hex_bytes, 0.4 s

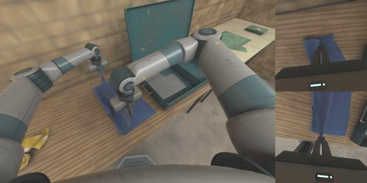R -47 509 243, 0 100 0, 82 0 57, 8. L -280 611 594, 0 100 0, 82 0 57, 6. Base. Head -5 52. Camera 712, 0 79 61, 100 0 0

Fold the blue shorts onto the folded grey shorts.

80E7EA8017F8801800F7680B7EC8077F8801800F187F5811801800800
